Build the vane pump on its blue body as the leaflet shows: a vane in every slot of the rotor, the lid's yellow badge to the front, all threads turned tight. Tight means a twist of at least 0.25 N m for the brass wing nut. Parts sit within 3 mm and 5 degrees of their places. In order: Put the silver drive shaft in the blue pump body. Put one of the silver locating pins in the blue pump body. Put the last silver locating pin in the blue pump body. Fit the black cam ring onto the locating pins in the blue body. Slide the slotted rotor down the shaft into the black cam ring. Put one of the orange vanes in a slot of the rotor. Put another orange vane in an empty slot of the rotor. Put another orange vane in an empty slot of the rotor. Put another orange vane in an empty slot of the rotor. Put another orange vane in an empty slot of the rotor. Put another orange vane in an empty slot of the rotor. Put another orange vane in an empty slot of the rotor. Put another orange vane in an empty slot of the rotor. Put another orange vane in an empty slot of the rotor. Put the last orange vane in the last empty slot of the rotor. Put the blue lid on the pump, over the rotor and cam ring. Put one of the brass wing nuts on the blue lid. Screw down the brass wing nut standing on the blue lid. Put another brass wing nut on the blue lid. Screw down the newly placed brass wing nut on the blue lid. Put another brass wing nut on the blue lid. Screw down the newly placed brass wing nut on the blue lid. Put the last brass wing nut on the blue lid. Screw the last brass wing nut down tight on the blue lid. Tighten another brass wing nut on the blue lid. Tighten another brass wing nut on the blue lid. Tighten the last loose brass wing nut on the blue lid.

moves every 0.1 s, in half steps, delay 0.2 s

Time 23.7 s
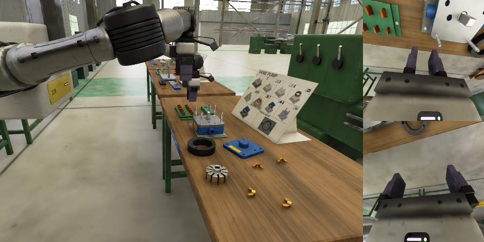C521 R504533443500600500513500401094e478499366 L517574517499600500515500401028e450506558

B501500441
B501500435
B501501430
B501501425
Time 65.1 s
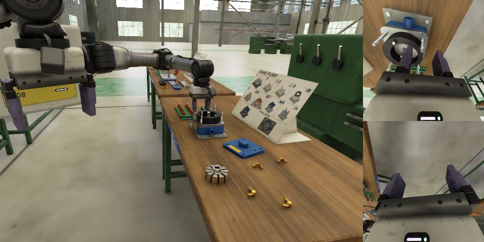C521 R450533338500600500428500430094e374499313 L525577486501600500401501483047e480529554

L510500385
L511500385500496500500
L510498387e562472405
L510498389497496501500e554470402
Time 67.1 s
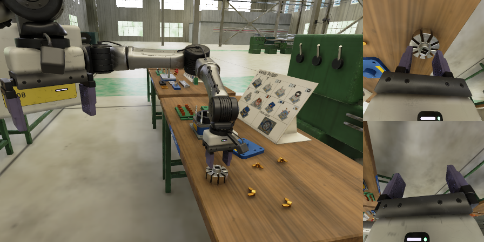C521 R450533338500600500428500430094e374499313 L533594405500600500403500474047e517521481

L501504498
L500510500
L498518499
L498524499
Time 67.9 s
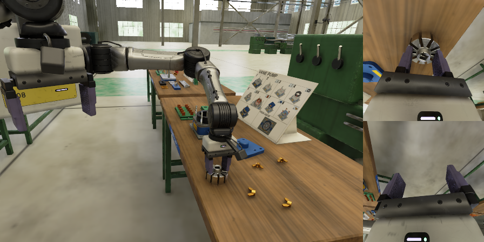C521 R450533338500600500428500430094e374499313 L532600405500600500403500474047e517524480

hold
L500500500500500500460
L500500500500500500460
L500500500500500500460
hold
L500500500500500500460
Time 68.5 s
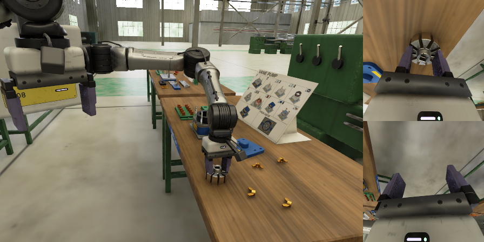C521 R450533338500600500428500430094e374499313 L532600405500600500403500474043e517524480

L500500500500500500466
hold
hold
hold
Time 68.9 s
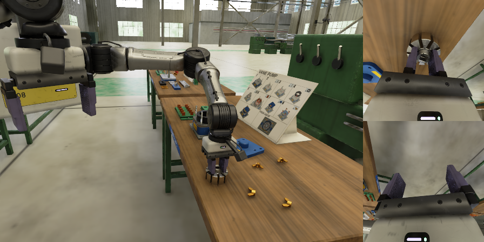C521 R450533338500600500428500430094e374499313 L532600405500600500403500474028e517524480

hold
L500488500
L500472504
L502444519e499472530
L505420540500498500500e496460554
L506410570500496500500e490460584
L506408597500494500500e482474609
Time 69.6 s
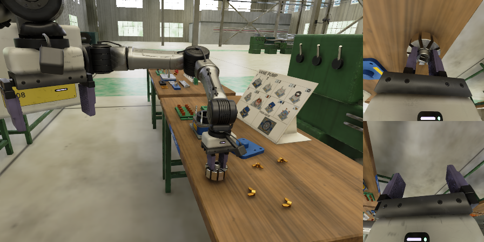C521 R450533338500600500428500430094e374499313 L532595407500600500403500474028e517521483

L504414611499492502500e473480620
L507422614499492502500e465488617
L507444614500494500500
L506466616500494500500
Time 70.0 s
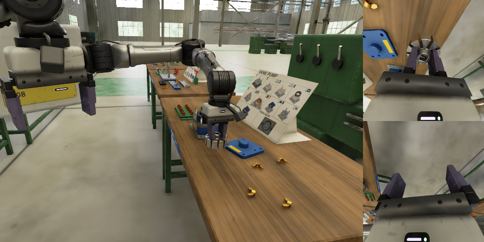C521 R450533338500600500428500430094e374499313 L533576426500600500405500470028e514515504

L505484618500494500500
L506492616500494500500
L506496616500492500500
L506496616500492500500
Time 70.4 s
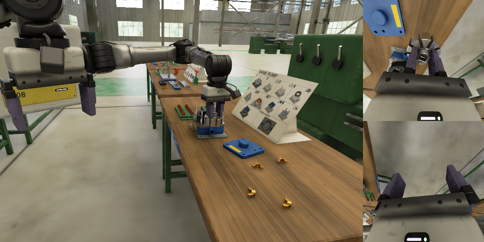C521 R450533338500600500428500430094e374499313 L534568451500600499406500466028e504518527

L505496618502494501500
L506496616502494501500e433536565
L506498610500494500500e434538557
L506498603500494500500
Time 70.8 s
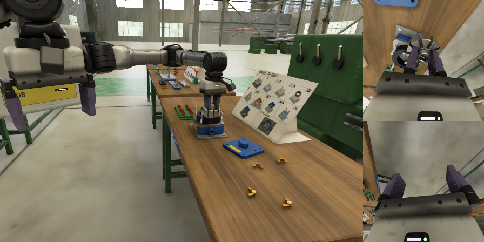C521 R450533338500600500428500430094e374499313 L535568476500600500408500461028e490524545

L504502582
L504508555500496500500
L504518529
L502524510
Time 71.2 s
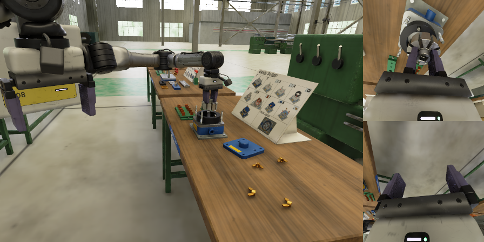C521 R450533338500600500428500430094e374499313 L535569498500600500409499458028e478531555

L500514500
L500502500
hold
hold
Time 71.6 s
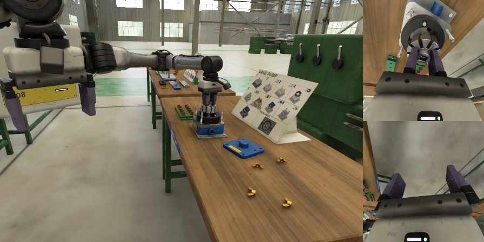C521 R450533338500600500428500430094e374499313 L535574501500600500410499456028e475532556

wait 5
L504494500
hold
hold
hold
hold
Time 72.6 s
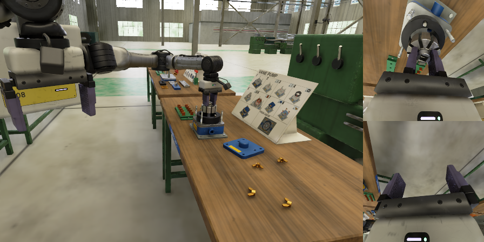C521 R450533338500600500428500430094e374499313 L536574501500600500410499456028e475531556

L502498501501500498500
L502500501
L501502503
L501504503
L502506501
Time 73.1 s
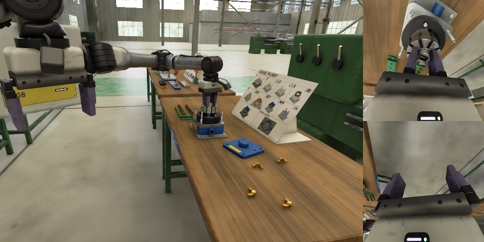C521 R450533338500600500428500430094e374499313 L536574501500600500410500456028e475531556

L502506501
L503506499
L502506501
L502506501503500499500
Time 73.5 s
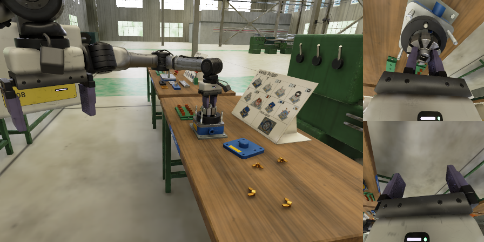C521 R450533338500600500428500430094e374499313 L536576502500600500410500456028e475531556

L500506500
L501506498e500504500
L502506501e497510501
L502506501e501506498
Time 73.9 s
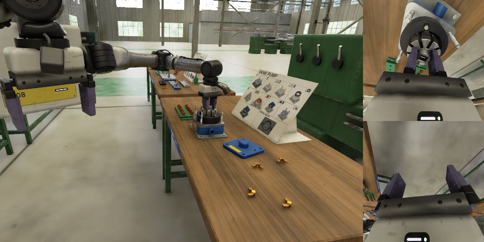C521 R450533338500600500428500430094e374499313 L536579502501600501410501456028e475531556

L502506501
L502508501
L502506501
L500506500
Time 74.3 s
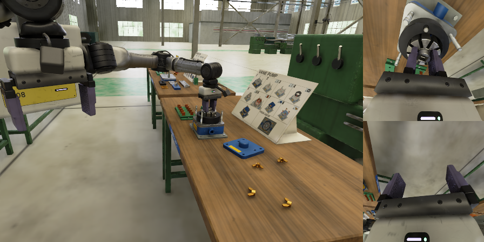C521 R450533338500600500428500430094e374499313 L536581502501600501410501456028e475532556

L500506500
L502508501
L502506501
L503504499
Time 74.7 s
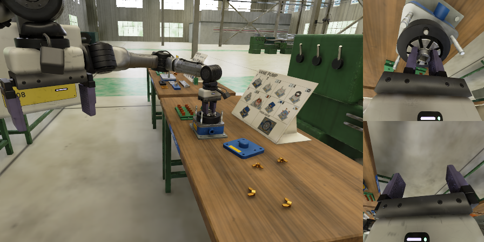C521 R450533338500600500428500430094e374499313 L536584502501600501410501456028e475532556

hold
hold
L500500500
hold
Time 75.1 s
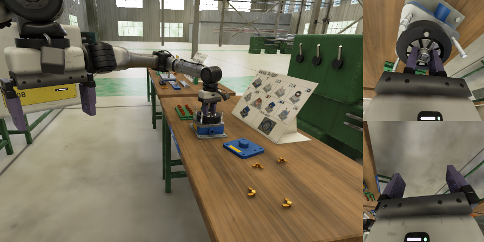C521 R450533338500600500428500430094e374499313 L536585502500600501410500457028e476532556

hold
L500496500500500500500
hold
hold
hold
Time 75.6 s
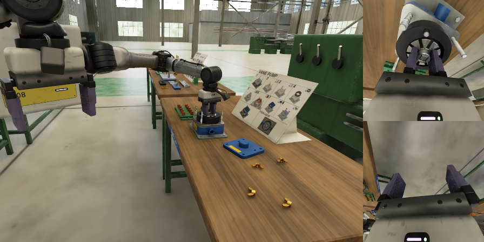C521 R450533338500600500428500430094e374499313 L536585502500600501410500456028e475532556

L503500499500500500510
L502500501500500500508
hold
L500500500
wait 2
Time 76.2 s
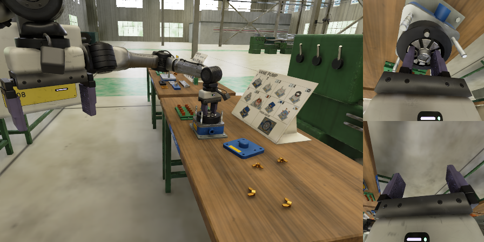C521 R450533338500600500428500430094e374499313 L536585502500600500410500456038e476532556

hold
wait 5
L500484500
L499468502500502500478
L496462509498510499500
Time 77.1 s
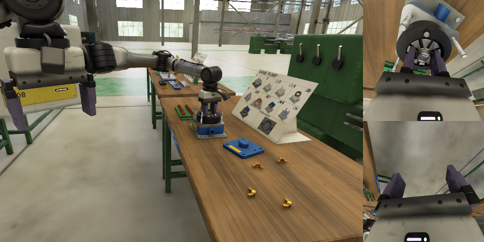C521 R450533338500600500428500430094e374499313 L536585502500600501410500456036e476532556

L494464517496520498500
L486478533493538496500e464516520
L481494548490556497500e449522526
L476500559487568498500e442522527
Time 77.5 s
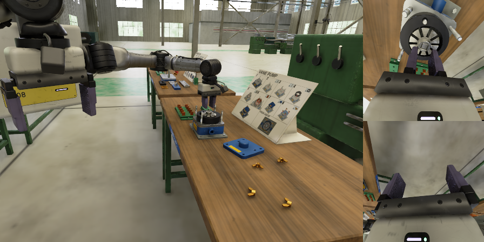C521 R450533338500600500428500430094e374499313 L535576505502600497404501472018e471533559

L476500564487572500500e447518523
L476500564486572502500e450514520
L474500563487574505500e459510516
L474500563488574505500e468508511
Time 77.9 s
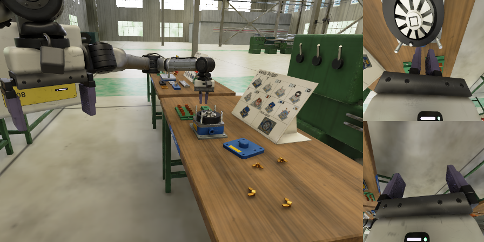C521 R450533338500600500428500430094e374499313 L530577517499599489401501517014e461537563

L474502563488574507500
L473506565488574510500e484476510
L473516565490572511500e488464510
L472534566493572510500e494456508
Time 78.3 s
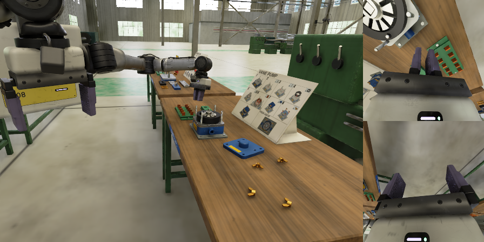C521 R450533338500600500428500430094e374499313 L524577531486597483425501566014e454538566

L474552563495568511500
L479562552497556510500
L484562537496540507500
L490548520498522504500
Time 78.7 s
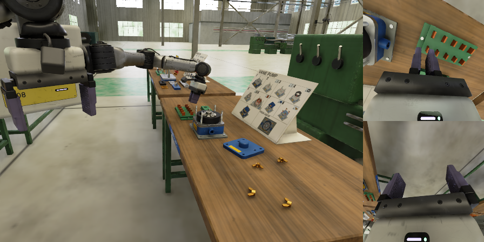C521 R450533338500600500428500430094e374499313 L518587546469595490471500596014e453530567

L496530507
L502514501
hold
L500500500500502500500
